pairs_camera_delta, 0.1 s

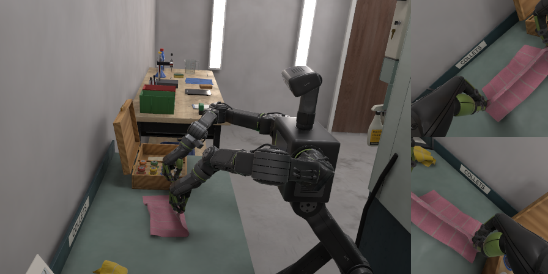R -132 175 1509, -1 97 26, -96 7 -28, 0, tips 15 39 125, 23 47 124, 6 50 125, -10 43 56, -22 42 51. L -84 244 1283, -4 94 34, 100 3 4, 0, tips 14 -41 126, 23 -44 124, 7 -53 128, -11 -43 56, -22 -41 51. Base. Camera 792, 7 -94 -35

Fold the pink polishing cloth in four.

R: position x=+16 y=-5 z=-1 rotation rx=-0.5 ry=-0.2 rz=+2.0 thumb thumb_x=+4 thumb_y=+33 thumb_z=-17 index index_x=-4 index_y=-12 index_z=-7 middle middle_x=-2 middle_y=-16 middle_z=-9 ring ring_x=+0 ring_y=+0 ring_z=+0 little little_x=+1 little_y=-1 little_z=+0 | L: position x=+20 y=-9 z=-2 rotation rx=-0.5 ry=-0.7 rz=+1.8 thumb thumb_x=+5 thumb_y=-40 thumb_z=-19 index index_x=-5 index_y=+12 index_z=-6 middle middle_x=-4 middle_y=+21 middle_z=-12 ring ring_x=+0 ring_y=+0 ring_z=+0 little little_x=+0 little_y=+0 little_z=+0 | base forward=+0 left=+0 turn_left=+0.0
